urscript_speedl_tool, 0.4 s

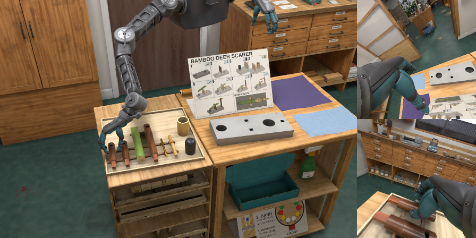R -297 995 1171, -4 93 -36, -97 -13 -22, 38, tips 15 21 124, 21 73 125, 4 73 125, -12 74 122. L 367 626 1570, 0 100 0, -54 0 84, 96, tips 15 12 123, 21 -106 124, 4 -106 125, -13 -107 122. Base. Camera 1786, -1 58 81, 100 2 0

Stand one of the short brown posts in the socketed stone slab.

speedl(in_tool([-0.012, -0.002, 0.012, -0.03, -0.01, -0.01]), a=5) # right
rq_move(154) # right
set_thumb([0.000, 0.000, 0.000]) # right
set_index([0.000, 0.000, 0.000]) # right
set_middle([0.000, 0.000, 0.000]) # right
set_ring([0.000, 0.000, 0.000]) # right
speedl(in_tool([0.000, 0.000, 0.000, 0.00, 0.00, 0.00]), a=5) # left
rq_move(0) # left
set_thumb([0.000, 0.000, 0.000]) # left
set_index([0.000, 0.000, 0.000]) # left
set_middle([0.000, 0.000, 0.000]) # left
set_ring([0.000, 0.000, 0.000]) # left
set_base([0.000, 0.000, 0.000])
